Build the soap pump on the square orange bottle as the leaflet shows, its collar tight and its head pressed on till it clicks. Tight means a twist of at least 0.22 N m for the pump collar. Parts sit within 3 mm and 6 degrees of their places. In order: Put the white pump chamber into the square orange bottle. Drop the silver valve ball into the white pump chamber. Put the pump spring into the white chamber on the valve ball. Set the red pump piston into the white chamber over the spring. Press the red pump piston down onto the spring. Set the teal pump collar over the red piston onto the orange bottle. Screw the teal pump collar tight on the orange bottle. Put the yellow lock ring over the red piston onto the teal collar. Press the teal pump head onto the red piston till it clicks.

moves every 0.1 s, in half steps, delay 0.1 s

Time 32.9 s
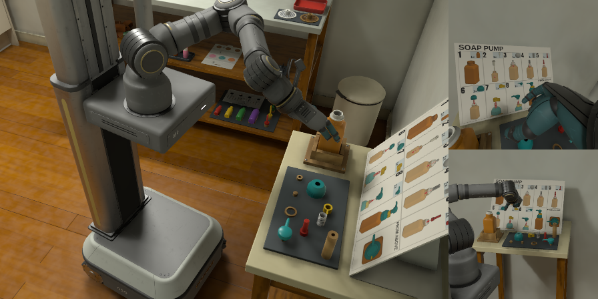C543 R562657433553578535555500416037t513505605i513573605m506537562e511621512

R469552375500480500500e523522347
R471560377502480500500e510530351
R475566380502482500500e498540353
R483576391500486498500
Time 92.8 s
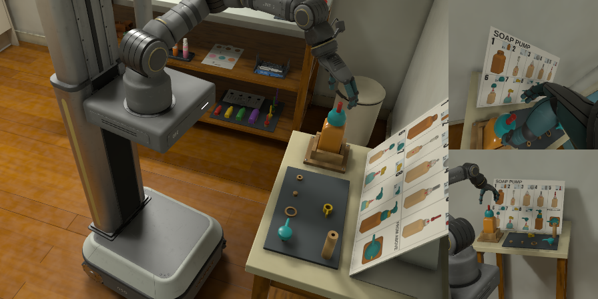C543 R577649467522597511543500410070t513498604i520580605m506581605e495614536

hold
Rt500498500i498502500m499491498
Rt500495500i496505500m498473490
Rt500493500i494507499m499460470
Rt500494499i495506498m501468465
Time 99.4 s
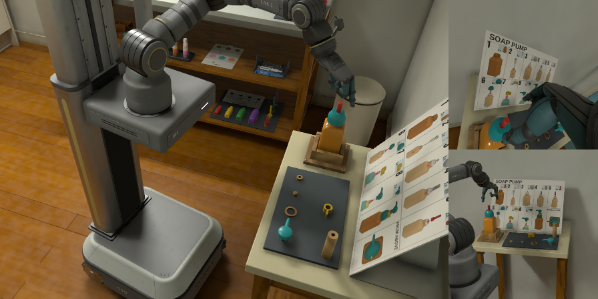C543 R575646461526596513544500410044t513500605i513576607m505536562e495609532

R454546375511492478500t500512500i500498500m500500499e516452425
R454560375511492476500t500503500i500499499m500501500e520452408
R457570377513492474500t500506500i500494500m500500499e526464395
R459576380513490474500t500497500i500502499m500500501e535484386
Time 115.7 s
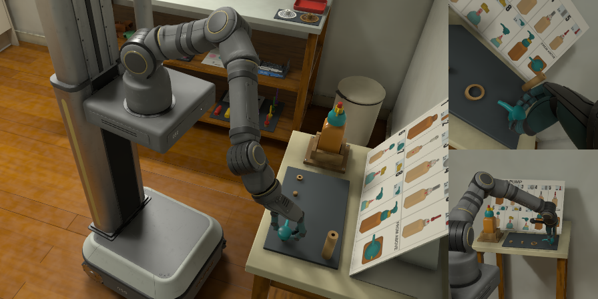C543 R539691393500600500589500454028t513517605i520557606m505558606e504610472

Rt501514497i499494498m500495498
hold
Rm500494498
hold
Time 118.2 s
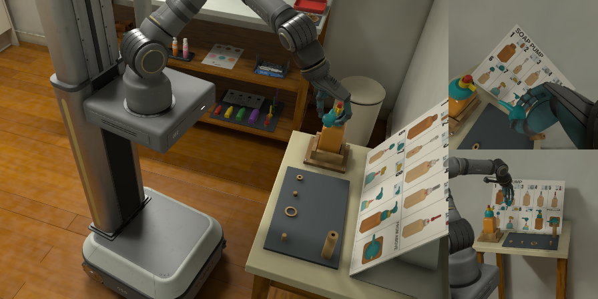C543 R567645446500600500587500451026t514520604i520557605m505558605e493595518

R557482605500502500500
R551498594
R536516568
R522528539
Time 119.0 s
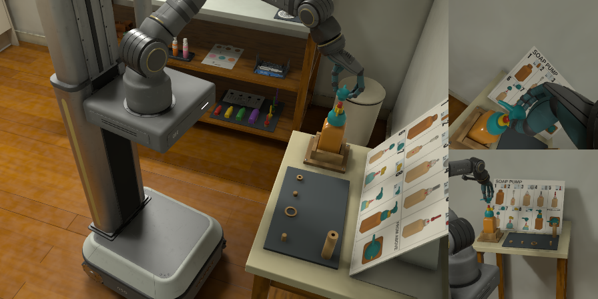C543 R578646467500600500587500450026t514520604i520557605m505558605e493601527

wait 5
R499500496
hold
hold
hold
R500502498502502500500
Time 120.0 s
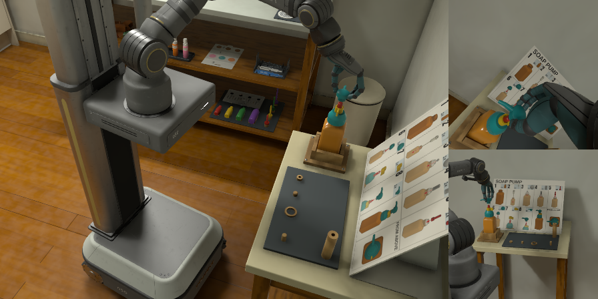C543 R578646467500600500587500450026t514520604i520557605m505558605e493601527

R500506498
R500514498502504500500
R500516498
R498514498
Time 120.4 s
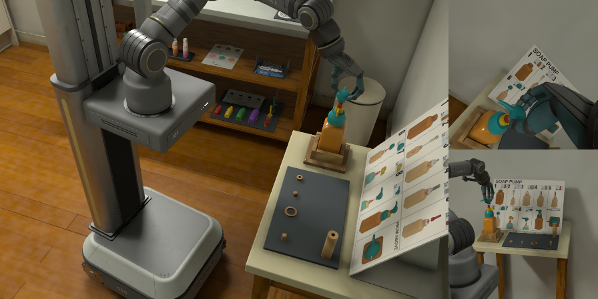C543 R578648467500600501586500449026t514520604i520557605m505558605e494601527

R497508496500500500500
R497502496
hold
hold
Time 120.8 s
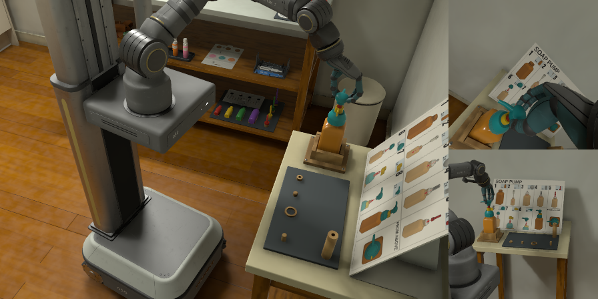C543 R578649467500600501586500449026t514520604i520557605m505558605e494602527

hold
R500500498t501515496i498491497m500493498
R500506498t502525492i498486496m499488496
R500512498t503532487i497483494m499485494
R500516498
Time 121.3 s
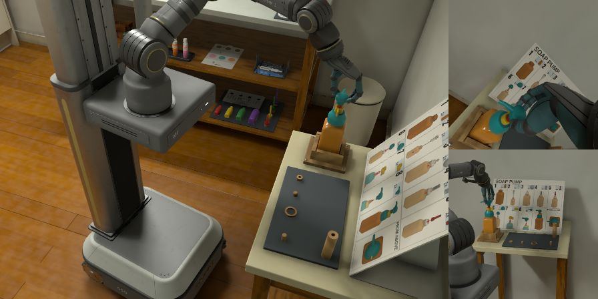C543 R578650467500600501586500449024t513520604i520556605m505557605e494602527

R500516498t503532487i498482494m500485494
R500518498
R500520498
R500518498
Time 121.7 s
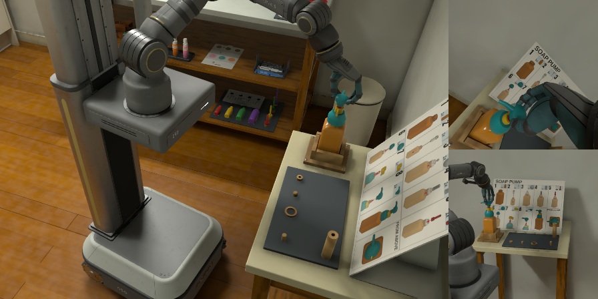C543 R578651467501600500586500449024t514521604i521556605m505557605e494602527

R500518498
R500520498
R500520498
R500522500
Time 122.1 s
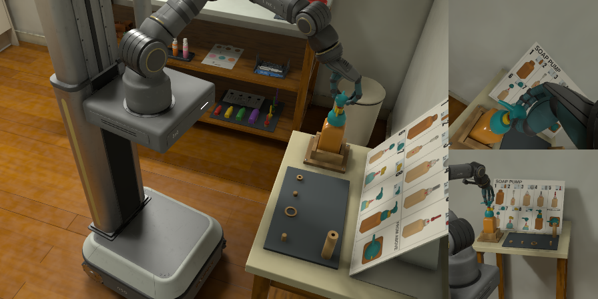C543 R578651467501600500586499449024t514521604i521556605m505557605e494602527

hold
R500522500
R500522498
hold
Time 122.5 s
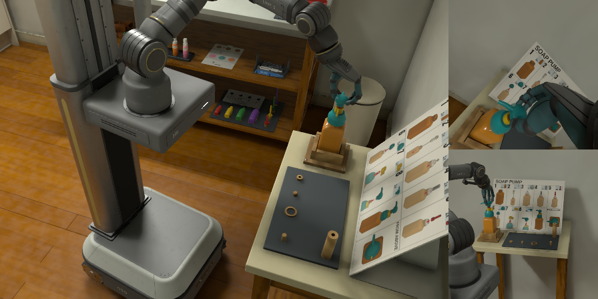C543 R578652467501600500586500449024t514521604i521556605m505557605e494602527

R502520498
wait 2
R500514498t502529489i497485495m499486495
R500512498t502524492i497487496m500489496
R500508498t501521494i497489497m500490497
R500504498t501518495i498490498m500492498
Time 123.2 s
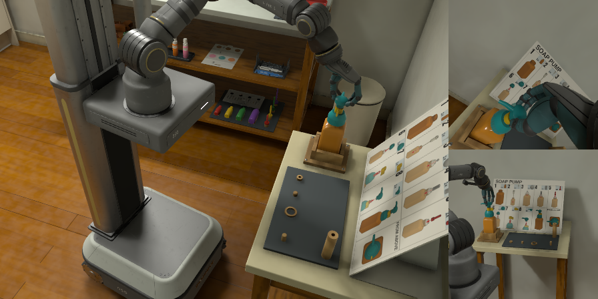C543 R578652467501600500586500449024t513520604i521556605m505557605e494602527

Rt501516496i498491498
R500504498t501515496i498492498m500493498
Rt501514497
Rt501513497i499493498m500494498
hold
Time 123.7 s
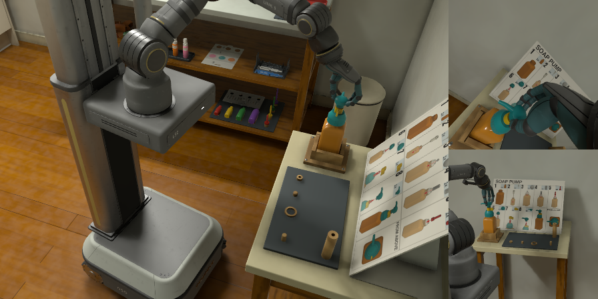C543 R578652467500600500586500449025t513519604i520556605m505558605e494602527

Ri499494498
Rt501513497
hold
Rt500506499i500497499m500497499
R498502498t500499500i500500501m500499500
Ri500501500m500501500
Rt500499500i500501500m500502500
R500500498t500498500i500502500m500503500
Rt500497500i500503500m500503500
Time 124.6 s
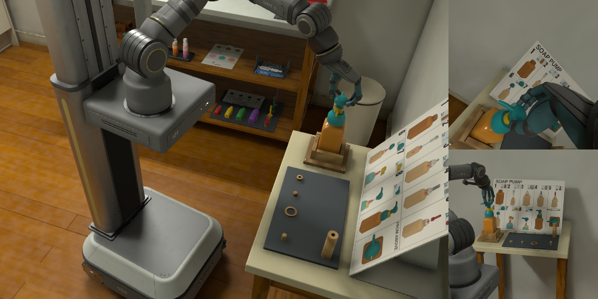C543 R578652467500600501586500449029t513517604i521558605m505560605e494602527

R500488498t500492500i500510500m500508500
R500470498t500488500i499514500m500513500
R497454496506500497500t500485500i499517500m500516500
R497448492513500492500t500488500i499513500m500513500
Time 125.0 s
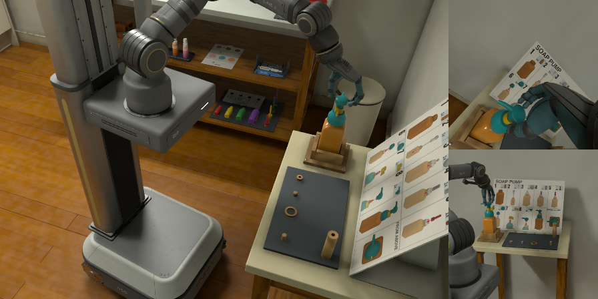C543 R578649467500600501586500449050t513508605i520570606m505570605e493601526

R492450485524500487500
R489450477532500481500
R484452472537498479500e481454452
R481452468539498476500
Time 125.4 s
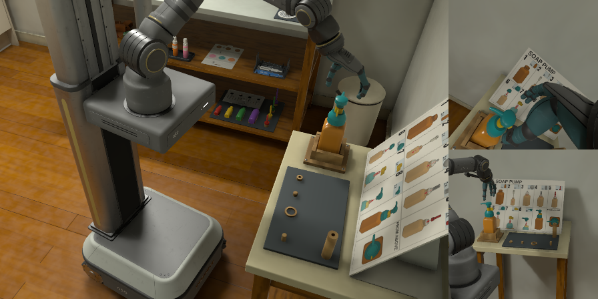C543 R577641465507599514586501449070t513498605i520580606m505580605e491594520

R481454468537498477500
R481454466535500479500
R481458468530500482500
R484462472522500487500
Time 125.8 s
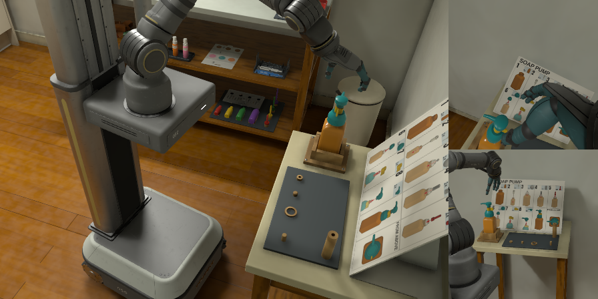C543 R575633461519592534586500450070t513498605i520580606m505580605e488588512

R489470479
hold
R497492494
hold
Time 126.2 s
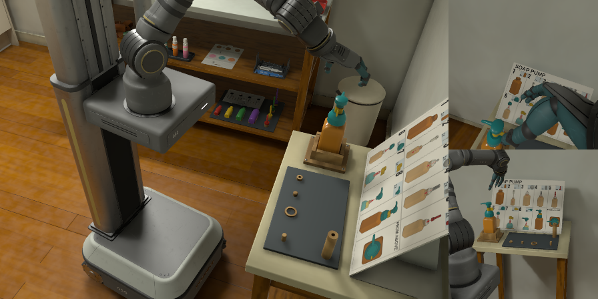C543 R573629458523588541587500450070t513498605i520580606m505580605e487586509

hold
hold
hold
hold
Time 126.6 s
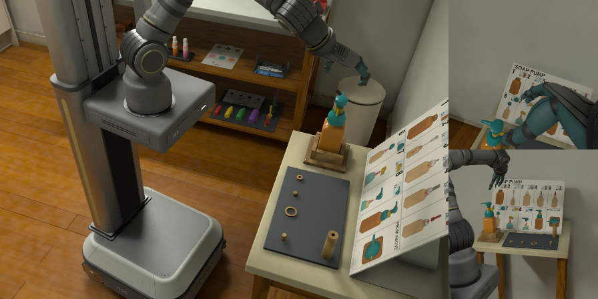C543 R573629458523588541587500450070t513498605i520580606m505580605e486586508

hold
hold
hold
hold
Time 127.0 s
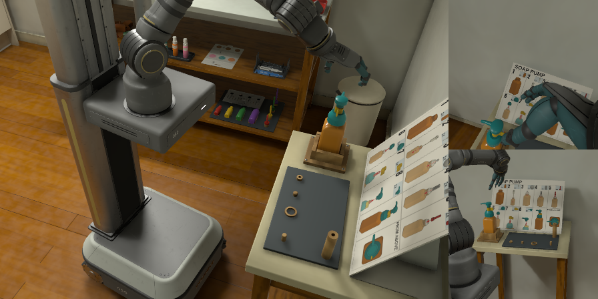C543 R573629458523588541587500450070t513498605i520580606m505580605e486586508

done
